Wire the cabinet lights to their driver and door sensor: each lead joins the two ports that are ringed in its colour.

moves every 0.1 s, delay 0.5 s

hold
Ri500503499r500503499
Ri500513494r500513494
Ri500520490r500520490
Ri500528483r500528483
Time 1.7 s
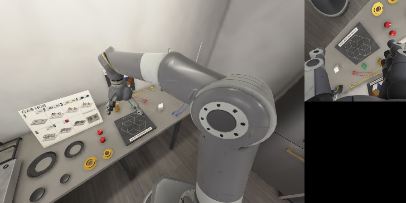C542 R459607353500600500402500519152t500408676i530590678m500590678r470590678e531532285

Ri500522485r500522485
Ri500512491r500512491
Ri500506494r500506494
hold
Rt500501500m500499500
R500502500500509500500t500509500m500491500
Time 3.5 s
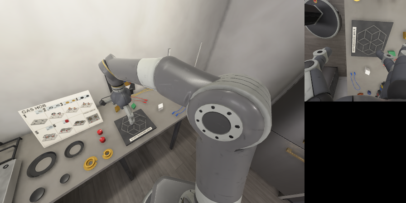C542 R460614353502600501449500586115t500426676i530619662m500565678r470619662e529532284

R500510501500534499500t500510500m500487484
R501509501500535499500t500510500m500489488
R500509500500534500500t500510499m500490494
R500509500500534500500t500511492m500491498
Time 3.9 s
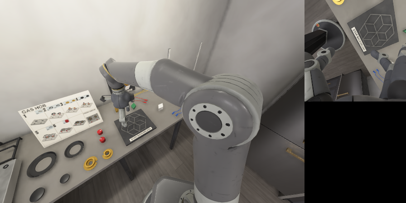C542 R460618353504600500500500600092t500435676i530619662m500550678r470619662e527533285

R500509500499534499500t500512487m500494499
R501507500499525499500t500512483m500494499
R501503501500511500500t500512488
Rt500509493
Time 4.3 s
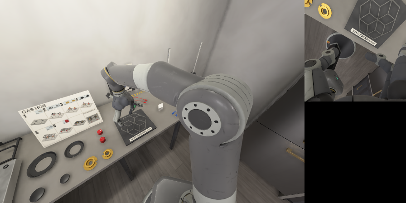C542 R460622353505600497551500586065t500445676i530619662m500533662r470619662e525534287

Rt500507498m500499500
Rt500505500
Rt500505500 B501500499
Rm500498499 B505500493
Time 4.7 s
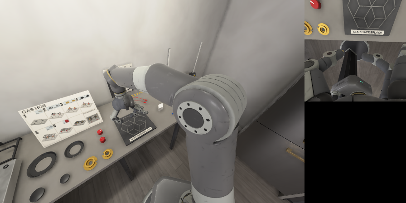C542 R460626353504600494585500553041t500460665i530619662m500525660r470619662e524535288

Rt500507498i500503497m500491496r500503497 B511500483
Rt500502500i500505495m500497499r500505495 B519499471
Rt500507498i500503498m500490496r500503498 B527499460
R502500502t500500501i500509492m500505502r500509492 B534499451
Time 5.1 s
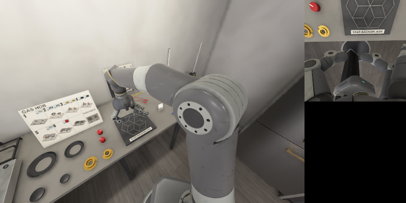C542 R460626353504600494586500551029t500470657i530619662m500523660r470619662e524535288

Ri500505496r500505496 B539498442
Ri500504497r500504497 B543497434
R502500501 B547497430
Rm500501501 B550497428
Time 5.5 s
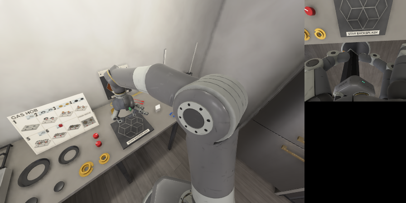C542 R460626354504600494586500551019t500475657i530618663m500517657r470618663e524534288

B551496425
B551496424
B550496428
B547497432
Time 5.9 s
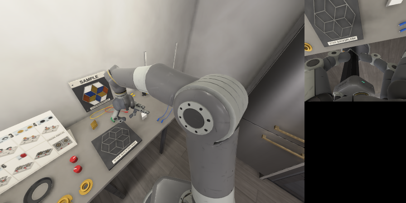C542 R460626354504600494586500551022t500476658i530624658m500521659r470624658e524534288

B544497436
B539497442
B534498450
B528498461
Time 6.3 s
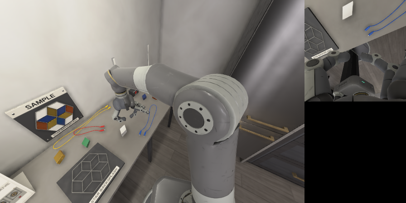C542 R460626354504600494586500551023t500475658i530625657m500522660r470625657e524535288

B521499470
R499500499 B513499482
B505499492
R498499497 B504499498
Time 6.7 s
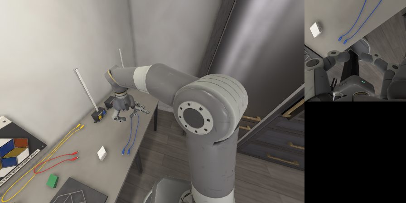C542 R460626354504600494586500551024t500475658i530625657m500522660r470625657e524535288

B510499501
B519499505
B528500510
B536500515
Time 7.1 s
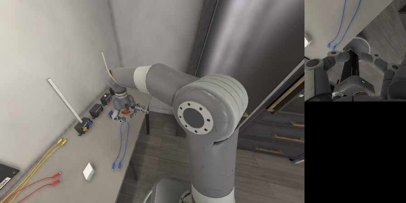C542 R460626353503600494586500551024t500475658i530625657m500522660r470625657e523535287

B542500517
B548501519
B554501521
B559501521
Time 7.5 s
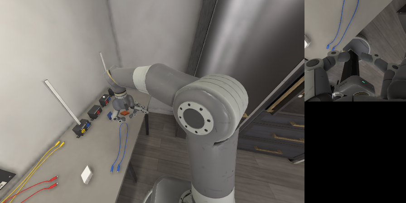C542 R460626353504600494586500551024t500475658i530625657m500522660r470625657e524534288

B563501522
R500500500 B566502523
B568502524
B569502522
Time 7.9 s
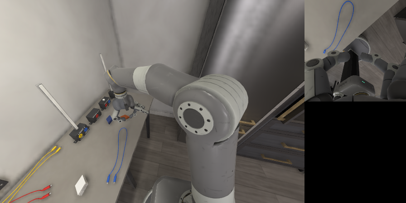C542 R460626353503600494586500551024t500475658i530625657m500522660r470625657e523535288

B568502521
B567502521
B565502520
B562502518
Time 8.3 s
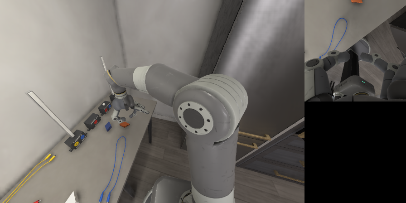C542 R459626353503600494586500551024t500475658i530625657m500522660r470625657e523535288

R501500500 B558502516
B553502514
B547501512
B540501510
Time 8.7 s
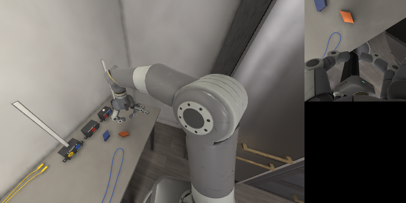C542 R459626353504600494586500551024t500475658i530625657m500522660r470625657e523535288

B533501509
B526501507
B517501504
B509501501
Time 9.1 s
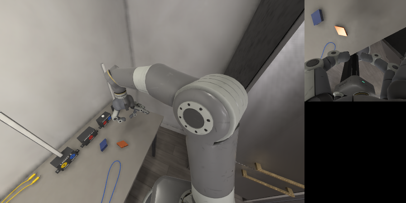C542 R460626353504600494586500551024t500475658i530625657m500522660r470625657e523535288

B503501502
B501501507
B502501515
B504501524
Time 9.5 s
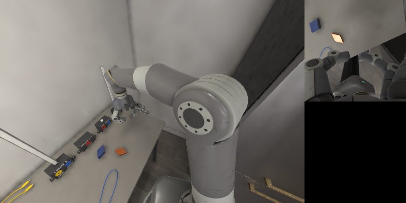C542 R460626353504600494586500551024t500475658i530625657m500522660r470625657e524535287

R499500500 B505501531
B506501537
B507501543
B509501549
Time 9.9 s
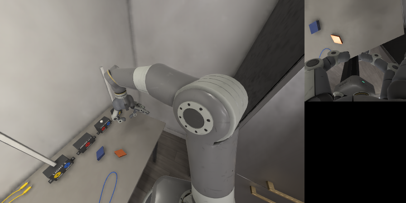C542 R460626353503600494586500551024t500475658i530625657m500522660r470625657e524535288

B510501554
R499500500500499500500 B511501560
B511501565
B512502569
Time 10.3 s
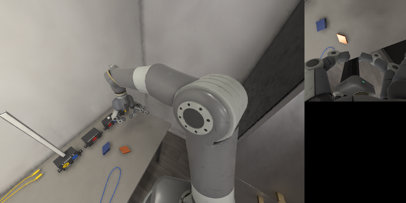C542 R459626353503600494586500551024t500475658i530625657m500522660r470625657e523535288

R500500499 B512502572
B513502574
B513502577
B513502578
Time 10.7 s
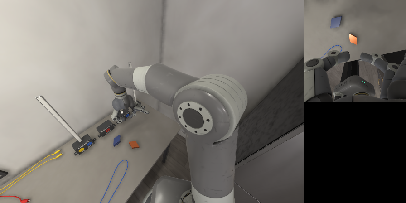C542 R459626353504600494586500552024t500475658i530625657m500522660r470625657e523535288

B514502579
B514502580
B513502579
B513502577
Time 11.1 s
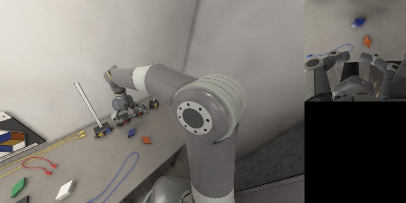C542 R459626353504600494585500552024t500475658i530625657m500522660r470625657e523535288

B513502575
B512502572
B511502569
B510502566
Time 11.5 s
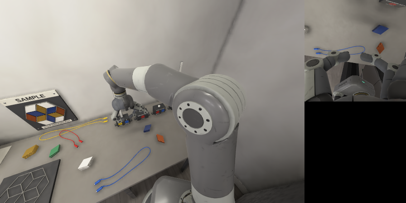C542 R459626353504600494585500552024t500475658i530625657m500522660r470625657e523535288

B510502561
B509502556
R501499500 B508502549
R501499500 B507502543
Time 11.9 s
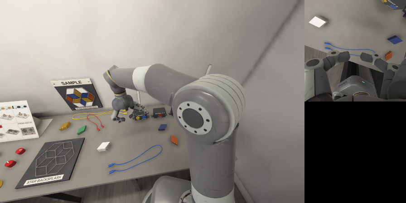C542 R459626353504600494585500552024t500475658i530625657m500522660r470625657e523535288

R501500500 B506502537
B504502531
R501500500 B503502524
B502502517
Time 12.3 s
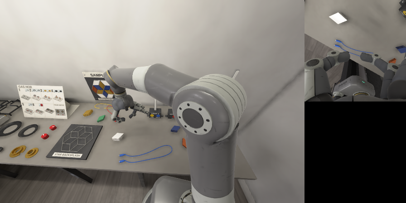C542 R459626353504600494585500552024t500475658i530625657m500522660r470625657e523535288

R501500501500501500500 B501502509
R501500501
hold
hold
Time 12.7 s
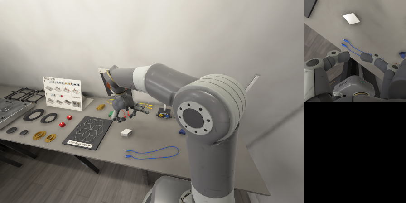C542 R459626353504600494585500552024t500475658i530625657m500522660r470625657e523535288

hold
hold
hold
R497507509 B500500500
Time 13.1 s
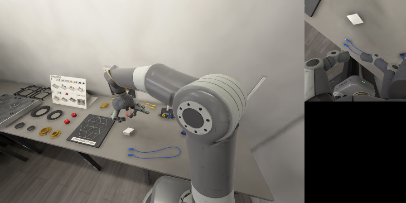C542 R460626353504600494586500551024t500475658i530625657m500522660r470625657e523535288

R494515519
R491524530
R489529537
R488532540
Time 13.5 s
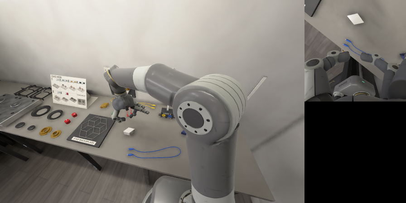C542 R460626353504600494586500551024t500475658i530625657m500522660r470625657e523535288

R487534543
R486535544501499501500
R487536543
R488538542
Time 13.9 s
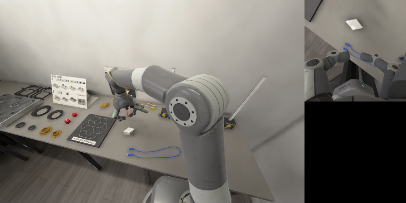C542 R457632361504600494586500551024t500475658i530625657m500522660r470625657e520539296

R488539540
R488541536
R490541531501499500500
R493535524
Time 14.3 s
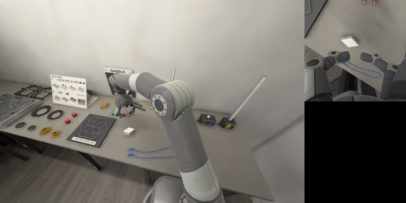C542 R451647380504600493585500552024t500475658i530625657m500522660r470625657e511552312

R495526517501500501500
R498513509
hold
hold
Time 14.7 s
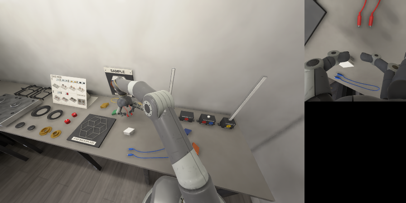C542 R446665397504600493585500552024t500475658i530625657m500522660r470625657e503572326

hold
R500508501
R500516502
R500522503
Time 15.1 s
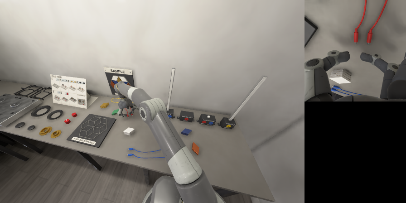C542 R443676405504600493585500553024t500475658i530625657m500522660r470625657e498586332

R500523503500499500500
R500521501
R500516500
R500508500
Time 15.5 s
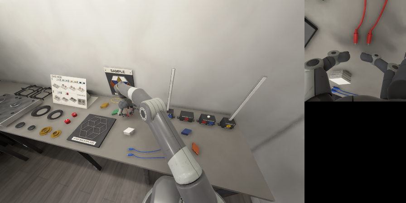C542 R443677405504600494585500553024t500475658i530625657m500522660r470625657e498586332

R500504500m500501501
hold
R500503500500500500500
Rt500499501
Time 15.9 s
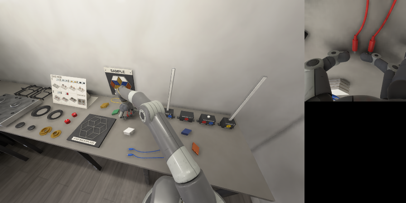C542 R443687406504600493585500553023t500475658i530625657m500522660r470625657e497591334

hold
R498502503t500499502m500502502
R494499510500501500500
R491498516m500502502
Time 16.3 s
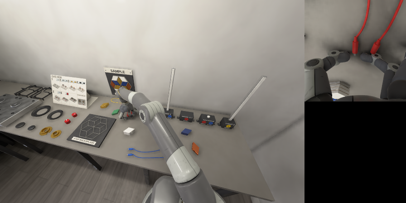C542 R443689406504600494585500553023t500476657i530625657m500522659r470625657e497592335

R491499516
R492500513
R497502505t500501499
R500504498
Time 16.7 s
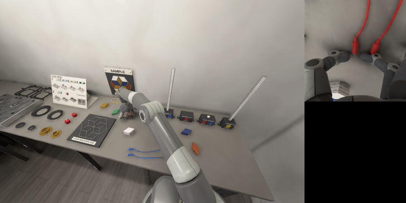C542 R443689407504600494585500553023t500476657i530625657m500522659r470625657e497592335

Rm500500501
R501503498m500500501
Rm500500501
hold
